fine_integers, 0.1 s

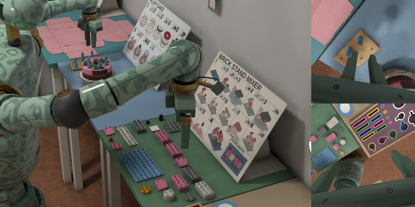R 603 -355 339, 0 0 -100, 0 -100 0, 110. L 310 726 98, -1 -3 -100, 76 -64 1, 23. Base. Camera 461 -1454 1081, 6 86 -51, 100 -6 1
60346,-35505,33899,31415,-15,12,11000,30992,72592,9823,28292,13152,-249,2340,0,0,0

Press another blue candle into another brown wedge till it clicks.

60359,-35559,33865,31416,-21,-2,11000,30921,74229,8667,28422,13200,-38,2340,15,-1,1
